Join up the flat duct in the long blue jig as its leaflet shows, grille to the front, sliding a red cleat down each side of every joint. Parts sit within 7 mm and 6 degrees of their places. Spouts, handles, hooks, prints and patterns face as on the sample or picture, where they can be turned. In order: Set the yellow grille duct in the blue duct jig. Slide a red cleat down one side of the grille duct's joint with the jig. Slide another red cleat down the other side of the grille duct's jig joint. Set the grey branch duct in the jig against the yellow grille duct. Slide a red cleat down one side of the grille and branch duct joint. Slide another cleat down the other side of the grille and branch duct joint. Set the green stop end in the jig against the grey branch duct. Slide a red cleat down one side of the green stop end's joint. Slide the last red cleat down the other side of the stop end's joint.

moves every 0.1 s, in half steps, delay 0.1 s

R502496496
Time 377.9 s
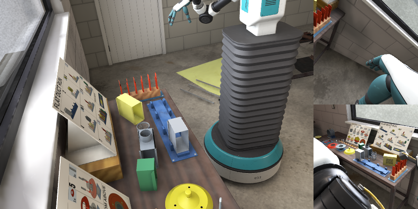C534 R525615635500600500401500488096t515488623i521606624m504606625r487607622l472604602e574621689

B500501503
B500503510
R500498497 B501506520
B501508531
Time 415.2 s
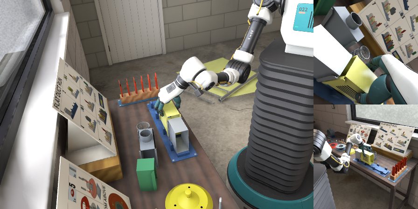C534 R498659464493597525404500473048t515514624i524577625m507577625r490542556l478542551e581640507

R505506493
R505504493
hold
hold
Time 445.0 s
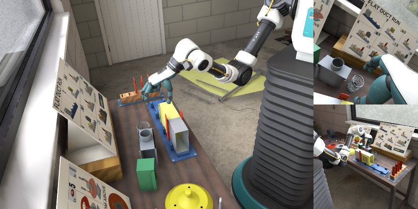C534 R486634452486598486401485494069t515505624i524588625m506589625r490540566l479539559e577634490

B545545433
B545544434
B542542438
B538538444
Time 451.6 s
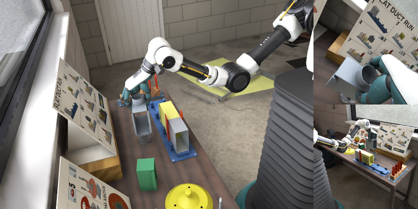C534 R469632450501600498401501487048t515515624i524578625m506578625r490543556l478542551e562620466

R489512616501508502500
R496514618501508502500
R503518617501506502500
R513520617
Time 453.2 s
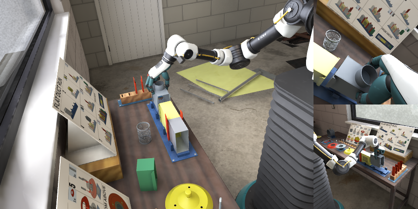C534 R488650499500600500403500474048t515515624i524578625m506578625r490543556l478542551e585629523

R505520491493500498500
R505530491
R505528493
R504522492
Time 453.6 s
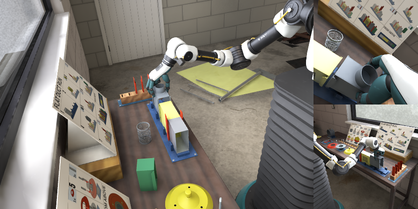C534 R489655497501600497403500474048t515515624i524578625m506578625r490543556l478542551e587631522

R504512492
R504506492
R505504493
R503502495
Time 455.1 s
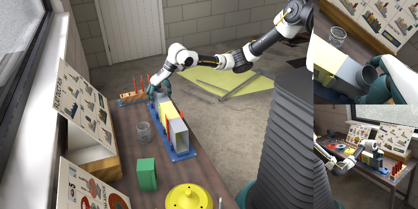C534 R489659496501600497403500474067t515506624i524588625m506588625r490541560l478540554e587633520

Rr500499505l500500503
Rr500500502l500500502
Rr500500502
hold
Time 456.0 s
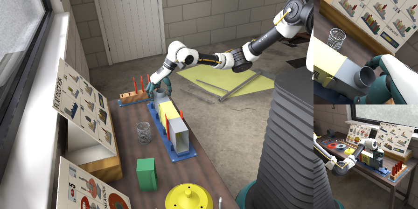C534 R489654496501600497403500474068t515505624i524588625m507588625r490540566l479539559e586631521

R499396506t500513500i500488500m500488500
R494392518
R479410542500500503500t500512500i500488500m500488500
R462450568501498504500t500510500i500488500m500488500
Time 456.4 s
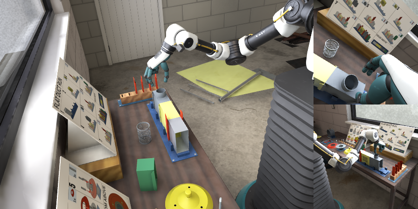C534 R487634500500600497403499474044t515518624i524576625m506576625r490540566l479539560e580622527

R453492588501498504500t500509500i500488500m500488500
R451520593501500507500t500509500i500488500m500488500
R452534594501500507500t500509500i500494500m500494500
R452538591501500507500t500503500i500497500m500496500
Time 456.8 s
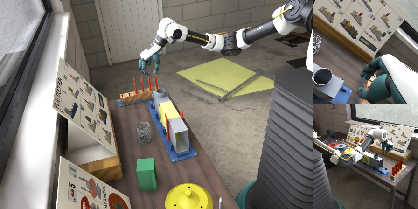C534 R477637518497600497404496473019t515528625i524562626m507563626r490540566l479539560e578615532

R452536591501500507500t500504500
R453536588501500507500t500503499i500497499m500497499l500500499
R460532575502500506500t500502500i500499500m500500499
R471526556m500501500
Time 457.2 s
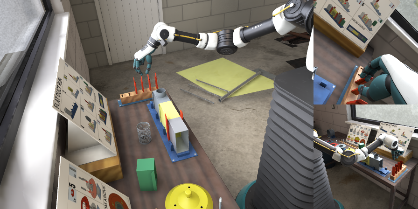C534 R467644536493600497404492473013t516532624i524560625m506560625r490540566l478539559e571611528

R483514534502500503500
Rl500500501
hold
hold
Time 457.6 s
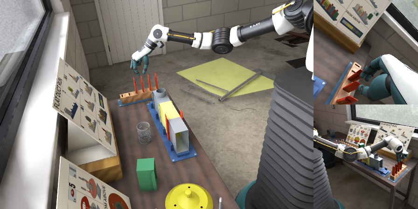C534 R465647541492600498404492473014t515532625i524561626m507562625r490540566l478539560e567608525

R503496498
hold
R503498498
R503512498
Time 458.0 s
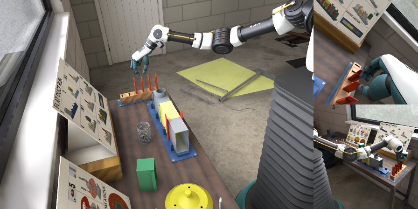C534 R464647540492600498404492473014t515532625i524561626m507562625r490540566l478539560e567608525

R503526498
R503536498500502500500
R504534499
R504520499
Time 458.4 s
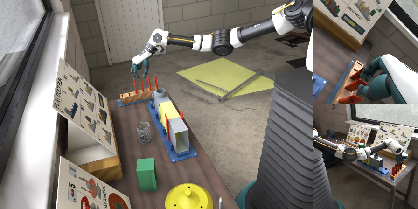C534 R464654540492600498404492474014t515532625i524561626m507562625r490540566l478539560e567610523

hold
R503496498
Rt500505500i500494500m500495500
hold
Rt500505500i500493500m500495500
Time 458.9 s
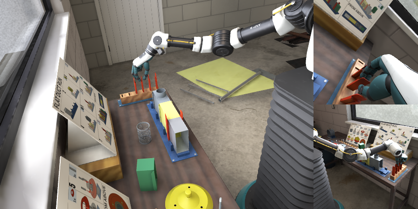C534 R464655540492600498404492474009t515534625i524558626m507559626r490540566l478539560e567610523

Rt499505500i500493500m500495500
Rt499505500m500495500
Rt500505500m500495500
Rt501505498i499496498m500498499l501500499
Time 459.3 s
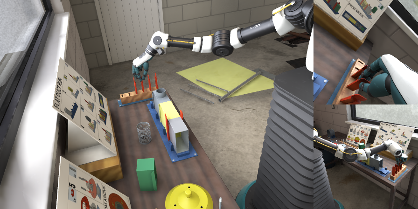C534 R464655540492600498404492474000t515539625i525552626m507553626r490540566l478539560e567610523

Rt502513495i497492497m499496497r500500497l501501498
Rt502520492i497490496m499493495l501500497
Rt502520491i497489495m499492495r500500497l501500497
Rt502520492i497488496m499491496r500500497l501500497
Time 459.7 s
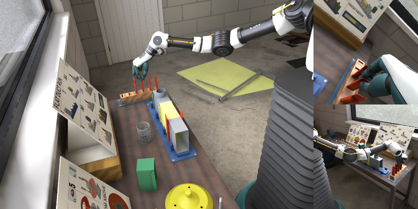C534 R464655540492600498404492474000t515540624i524551626m506552625r490540564l479539557e567610523

Rr500500497
Rr500500497l500500498
Rm500492496r500500497l500500498
hold
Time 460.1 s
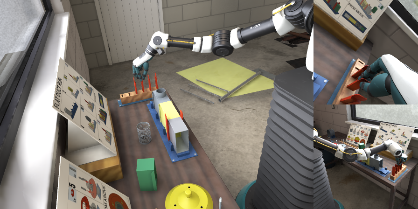C534 R464655540492600498404492474000t515540624i525550626m506552625r490540560l479539554e567610523

Rr500501498l500501498
hold
R506494498
R506492498r499501498l500501499
hold
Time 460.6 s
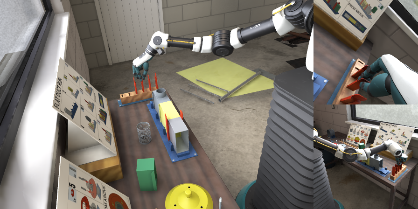C534 R464655540492600498404492474000t515540624i525550626m507552625r490541558l479540552e567610523

hold
Rt503521491r500502499l500501499
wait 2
R506476498t504530485i494484493m498488493r500500501l500500501
R506454498t506539477i493479489m498483489
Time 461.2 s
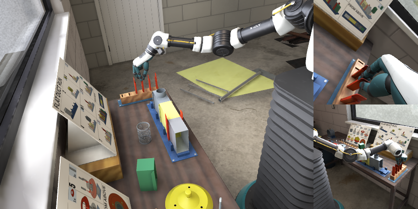C534 R465655540492600498404492474000t515540624i525551626m507552625r490543556l478542551e567610524

R504424499i492479489
R504402499t506540476i491478489m500482489r500500499l501500500
R506388495
R511386489
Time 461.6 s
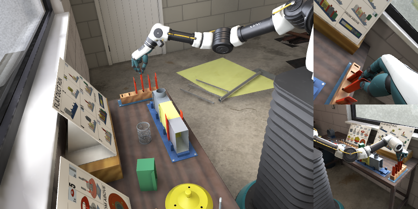C534 R465640540492600498404491474000t515541624i524550626m505551625r490543556l478542551e567606527

R522394473498500501500
R534404456
R550428435500500503500
R559452420498500504500
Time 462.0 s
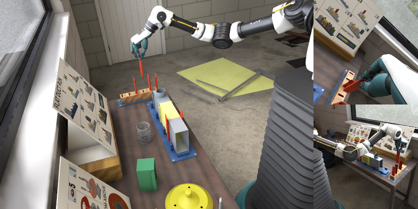C534 R469620534491600498404490474000t515541624i524550626m506551625r490543556l478542551e571604533

R566472409
R568480405497498502500
R568484405
R568486403498498504500
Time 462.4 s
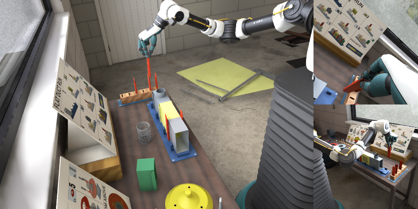C534 R482614517488599497404488474000t515541624i524550626m506551625r490543556l478542551e582602544

R567486404
R566486407497500502500
R566486407497500502500
R565492408
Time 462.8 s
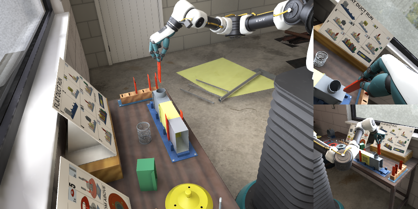C534 R495612498485599496405485474000t515541624i524550626m506551625r490543556l478542551e586603546

R557512417498500501500
R545534428498500501500
R526546456
R512544480
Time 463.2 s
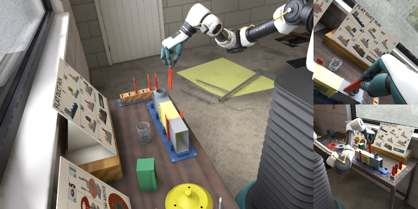C534 R506616483484599495405483474000t515541624i524550625m506551625r490543556l478542551e586623532

R505526496
R502508499
hold
hold
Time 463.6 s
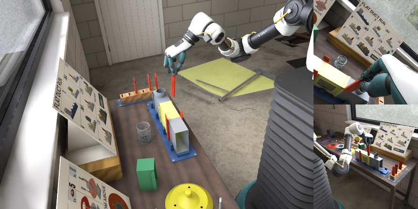C534 R506621482484599495405484474000t515541624i524549625m506551625r490543556l478542551e588625531

hold
hold
R499498496
hold
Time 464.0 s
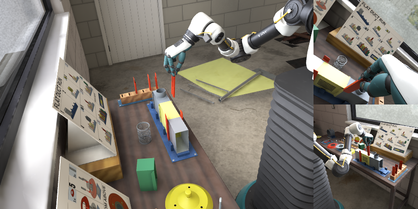C534 R506621482484599495405484474000t515541624i524549625m506551625r490543556l478542551e588625530

R499498496501500502500
hold
hold
hold
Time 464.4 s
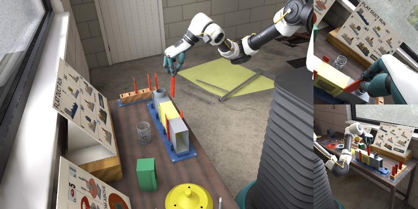C534 R506621482484599496405483474000t515541624i524549625m506551625r490543556l478542551e588626529

R499510496499504496500
R499522496498508491500
R496526495498508494500
R495520497
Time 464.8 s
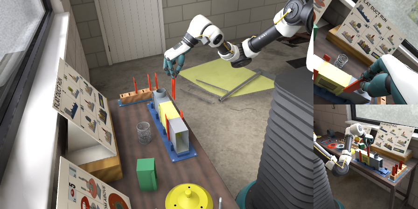C534 R505625481487599495403486478000t515541624i524549625m506551625r490543556l478542551e588630525

R492514496
R488506494
R487502493
R489502493
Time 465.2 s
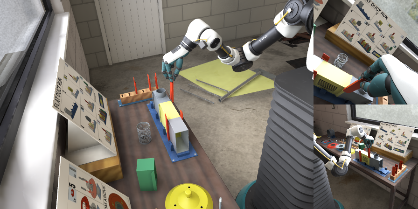C534 R503628481487599495403486478000t514541624i524549625m506551625r490543556l478542551e587633520

R495506497
R499512498
R502514499
R503518498
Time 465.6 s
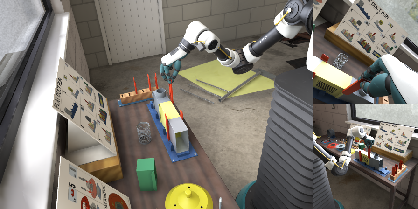C534 R502630481487599495403486478000t514541624i524549625m506551625r490543556l478542551e588634519

R502520496
R500522497
hold
hold
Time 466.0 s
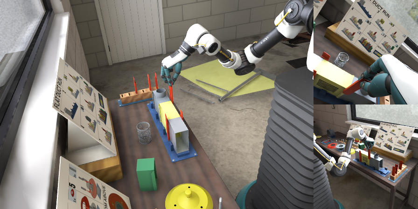C534 R502632481486599495403486478000t514541624i524549625m506551625r490543556l478542551e589635518

hold
R502516499499506498500
R502528499499510498500
R500542497499506496500
R498550497502502493500
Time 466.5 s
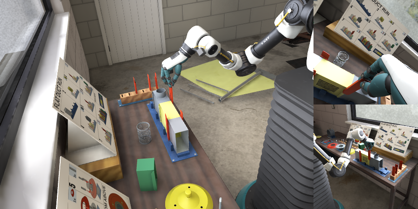C534 R502635481487599495403486482000t514541624i524549625m506551625r490543556l478542551e591637516

R498558497502498493500
R499562496
R500562497500498497500
R502558499
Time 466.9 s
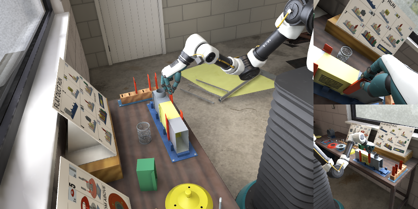C534 R502645480490599496402489481000t514541624i524549625m506551625r490543556l478542551e595641513

R502550499499498498500
R502538499
R500524497i492478488m499482489r500501500
R503518498502500499500
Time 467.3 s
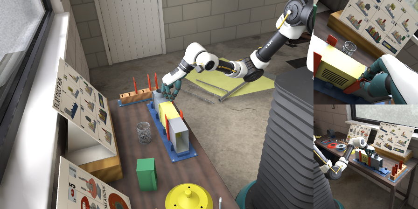C534 R502652481489599495403489480000t514541624i524549625m506551625r490543556l478542551e598642513

hold
hold
R500512497499500496500t505532484i494483492m499487493
R500506497t502511496i498494498m500495498
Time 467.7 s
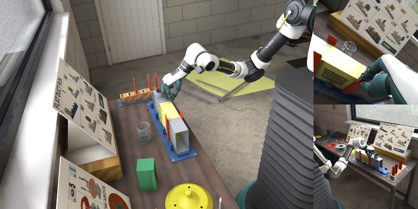C534 R502652481489599496403488480000t514541624i524549625m506551625r490543556l478542551e598642513

R500500497t500499500i500501500m500501500
R502494496t500497500i501506501m499503500
R503478498t500496500i501508501m500505500
R503464498t500492500i500512500m500509500r500498503l501498502
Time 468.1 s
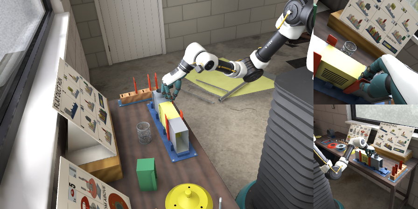C534 R502652480491599496403490480001t514537624i525553626m506554625r490543556l478542551e597641513

R502468499t501493500i499508499m500507500r500499503l500499503
Rt501497500i499504499r500498506l500498506
Rr500499504
Rt500501500l500500503
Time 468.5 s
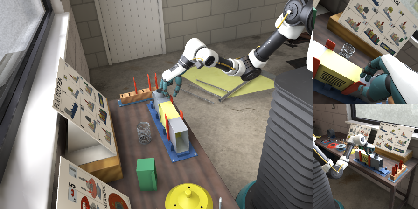C534 R502647480491599496403490480015t515531624i524562625m506561625r490541561l478540556e595640514

Rt500501500r500500502l500500502
Rr500500502
Rr500500502
R503498500r500500502l501500501
hold
Rr500499501
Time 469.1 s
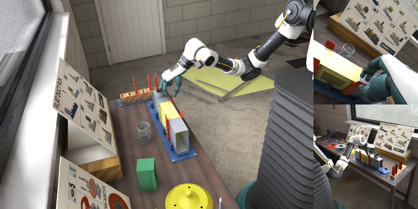C534 R502647481491599496403490480014t515532624i524562625m506562625r490541565l479539559e595640514

hold
hold
R502480499
R499462506
R486456531
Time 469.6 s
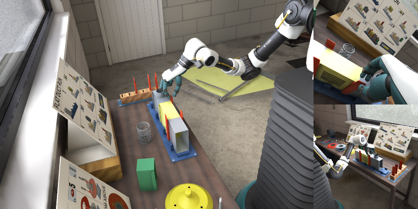C534 R502645481491599496403490480014t515532624i524562625m506562625r490540566l479539559e594639516

R473464560497498500500
R462482584496496498500
R459498596495496497500
R457508598494498499500
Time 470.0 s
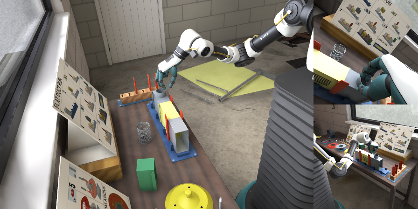C534 R496641494492599494403491478014t515532624i524562625m506562625r490540566l479539559e591622536

R456508596494498499500
R456508596494498499500
R456508599496498498500
R456508599497498500500
